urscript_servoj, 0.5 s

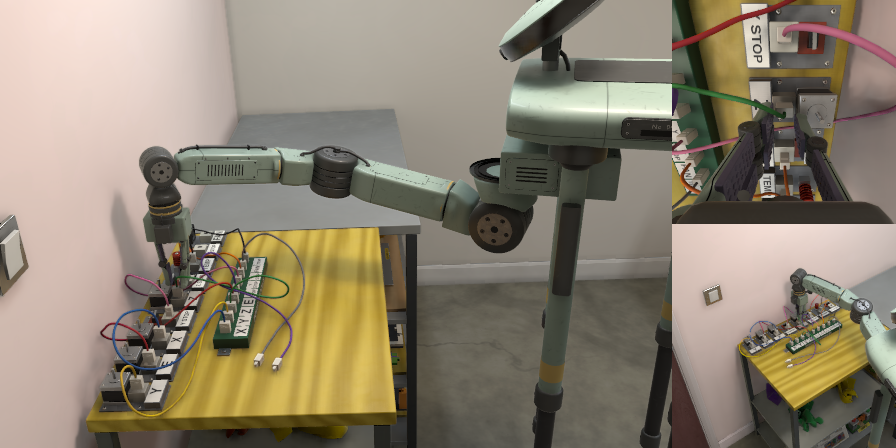R joints 8 101 -87 48 96 -100 -66, 872 191 68, 0 0 -100, 96 29 0, 22. Torso joints 609. Base. Camera 129 1279 754, 30 -86 -42, -95 -31 -5
servoj([0.1345, 1.7644, -1.5155, 0.8302, 1.6754, -1.7410, -1.1517])
rq_move(208)
set_torso([0.609])
set_base([0.000, 0.000, 0.0000])

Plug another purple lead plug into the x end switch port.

servoj([0.1374, 1.7645, -1.5142, 0.8342, 1.6761, -1.7405, -1.1508])
set_base([-0.004, -0.017, -0.0031])
